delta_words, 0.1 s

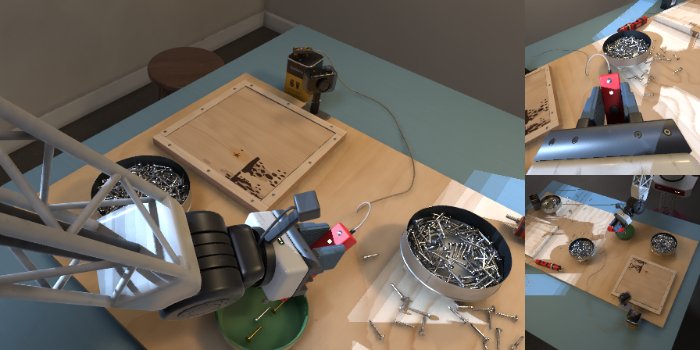R 108 472 348, 84 34 42, 45 0 -89, 28. Camera 601, 4 70 71, 100 -6 0

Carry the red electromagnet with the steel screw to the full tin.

R down 23 tipaway 0 close 28
